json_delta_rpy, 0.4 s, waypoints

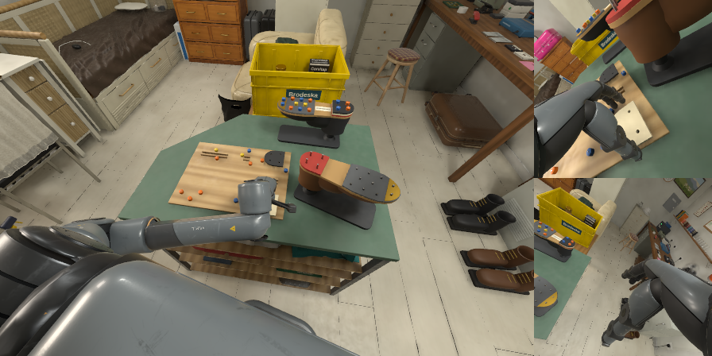R 505 -335 1282, 0 0 -100, 100 0 0, 96, tips 17 -13 122, 29 106 123, 6 107 125, -18 107 121. L 451 151 777, 0 1 -100, -98 -22 0, 87, tips 16 5 124, 28 -98 125, 6 -98 124, -13 -40 66. Base. Head 21 53. Camera 120 27 1365, 57 22 -79, 36 -93 0

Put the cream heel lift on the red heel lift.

{"right": {"position": {"x": 0.0, "y": 0.1, "z": 0.0}}, "left": {"position": {"x": -0.1, "y": -0.4, "z": -18.3}, "thumb": {"thumb_x": 0.2, "thumb_y": -0.8, "thumb_z": 0.1}, "index": {"index_x": -0.3, "index_y": 0.0, "index_z": 0.0}, "middle": {"middle_x": 0.0, "middle_y": -0.4, "middle_z": 0.0}, "ring": {"ring_x": -0.2, "ring_y": 0.0, "ring_z": 0.1}}}
